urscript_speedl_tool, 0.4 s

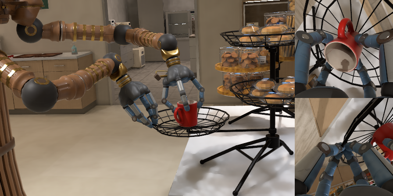R -11 430 1540, 51 85 -17, 80 -53 -28, 0, tips 0 -9 179, 13 4 180, 0 11 179, -13 -2 180. L 137 394 1598, 22 91 -34, -97 24 3, 74, tips 0 47 178, 47 1 178, 0 -46 178, -49 0 179. Camera 1446, -1 21 98, 100 6 0

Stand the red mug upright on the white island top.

speedl(in_tool([0.000, 0.000, 0.000, 0.00, 0.00, 0.00]), a=5) # right
rq_move(255) # right
set_thumb([-0.003, 0.001, 0.000]) # right
set_index([0.000, 0.000, 0.000]) # right
set_middle([0.000, 0.000, 0.000]) # right
set_ring([0.000, 0.000, 0.000]) # right
speedl(in_tool([-0.048, -0.058, -0.139, 0.03, -0.03, -0.09]), a=5) # left
rq_move(178) # left
set_thumb([0.000, 0.000, 0.000]) # left
set_index([0.000, 0.000, 0.000]) # left
set_middle([0.000, 0.000, 0.000]) # left
set_ring([0.000, 0.000, 0.000]) # left
